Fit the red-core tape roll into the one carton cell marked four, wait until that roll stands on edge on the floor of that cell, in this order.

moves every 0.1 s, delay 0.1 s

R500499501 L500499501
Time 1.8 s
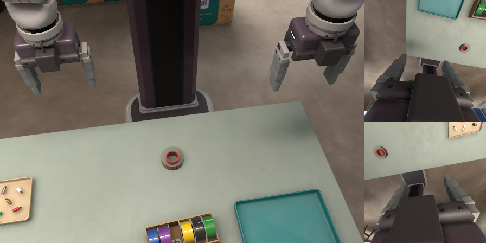C556 R442636360500600500401500484094e443514389 L553626356500600501401500483094e546517402

R500501501 L500501501
R500506501e500507499 L500506501e500507499
R500513501e500514500 L500513501e500514500
R500519501e500520500 L500519502e500520500
R500523501e500523498 L500523501e500523499
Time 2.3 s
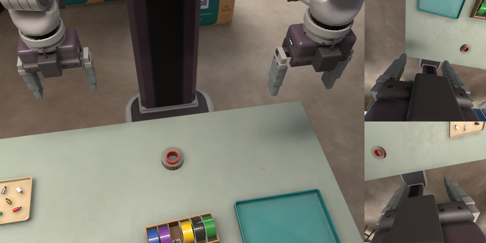C556 R442642360500600501401500484094e443520389 L553631356500600501401500483094e546522401

R500526501e500525496 L500526501e501525497
R500523501e500524498 L500524501e500523498
R500520501e500521500 L500520501e500521500
R500519501e500521500 L500519501e500521500
R500520501e500521500 L500519501e500521500
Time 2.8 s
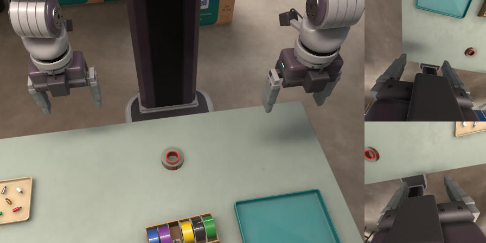C556 R442654360500600501401500484094e443532388 L553644356500600501401500483094e546534401

R500520501e500521500 L500520501e500521500
R500519501e500520500 L500519501e500521500
R500519501e500521500 L500520501e500521500
R500520501e500521500 L500520501e500521500
R500520501e500521500 L500520501e500521500
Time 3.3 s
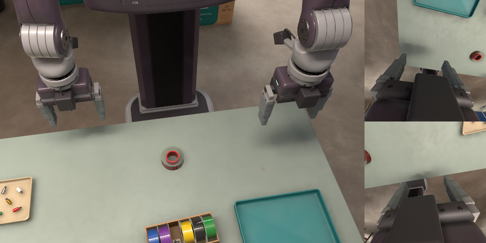C556 R442666360500600501401500484094e443544388 L553656356500600501401500483094e546545401

R500520501e500521500 L500520501e500521500
R500517501e500520502 L500517501e500520501
R500512501e501515504 L500512501e500516503
R501505501 L500505501
hold
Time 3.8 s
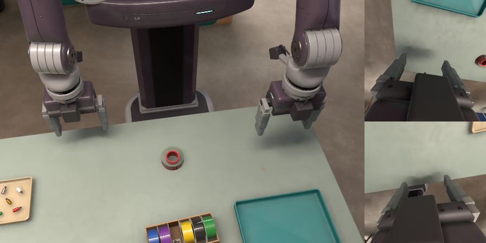C556 R442673360500600501401500484094e443551389 L553663356500600501401500483094e546554402

hold
hold
hold
L496500501498503499500
L490501500496507497500
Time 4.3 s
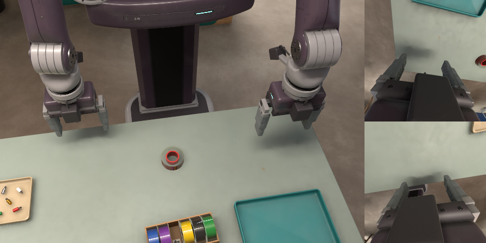C556 R443673360500600501401500484094e443552389 L553663356500600501401500484094e546554401

L482501499494512495500
R499500501 L476501498492517495500
L471502497489520495500
L467503497487522496500
L465503497487523499500
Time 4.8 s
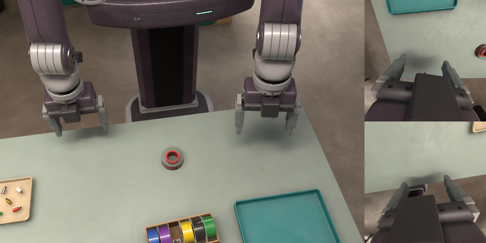C556 R442674360500600501401500484094e443552389 L541665354507599485401509512094e539552404

L465503497487522501500
L466504498487521503500
L466505498488520504500
L467505498489518506500
L467505499490517509500
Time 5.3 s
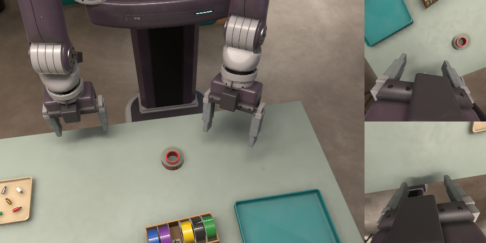C556 R442674360500600501401500484094e443552389 L523667352494592462412513547094e532552407

L468506500490517511500
L469506501491516512500
L471505501492515513500
L473505501493514514500
L476505501494512514500
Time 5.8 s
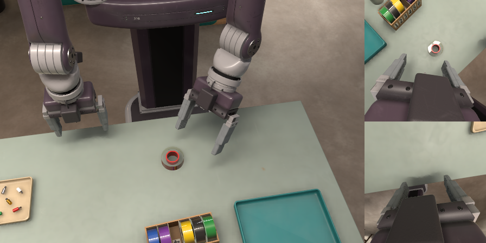C556 R442674360500600501401500484094e443552389 L506670351464581454427507569094e530556400

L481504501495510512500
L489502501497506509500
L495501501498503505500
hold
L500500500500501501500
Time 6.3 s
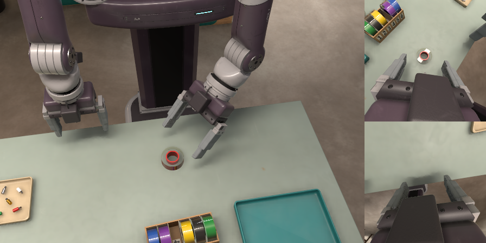C556 R442674360500600501401500484094e443552389 L499672351446571455436501577094e532563395

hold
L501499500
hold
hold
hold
